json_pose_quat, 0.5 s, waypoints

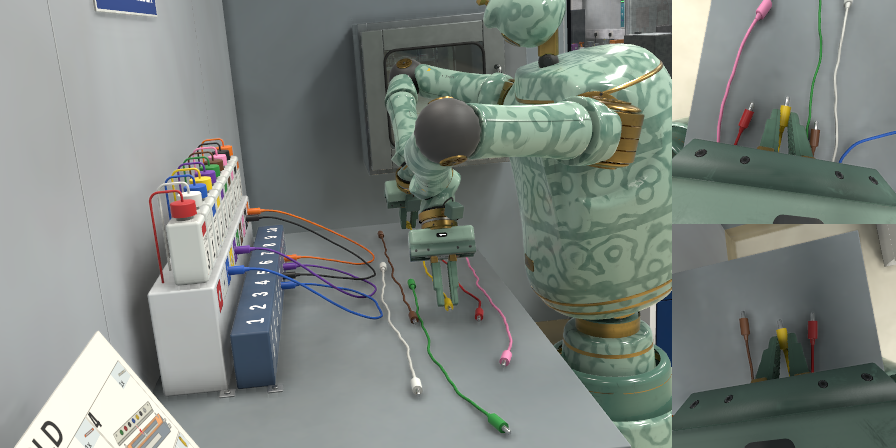R 362 -307 42, 4 -50 -87, -100 -6 -1, 12. L 363 224 43, 3 49 -87, 100 -6 0, 12. Base. Camera 552 1420 504, -1 -97 -25, -100 3 -9
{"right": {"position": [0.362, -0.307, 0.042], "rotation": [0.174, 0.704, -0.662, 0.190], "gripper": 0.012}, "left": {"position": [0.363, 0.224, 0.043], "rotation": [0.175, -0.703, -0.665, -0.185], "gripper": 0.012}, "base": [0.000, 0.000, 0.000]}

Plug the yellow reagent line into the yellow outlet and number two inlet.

{"right": {"position": [0.408, -0.257, 0.135], "rotation": [0.113, 0.840, -0.481, 0.225], "gripper": 0.000}, "left": {"position": [0.394, 0.202, 0.137], "rotation": [0.124, -0.842, -0.474, -0.225], "gripper": 0.000}}
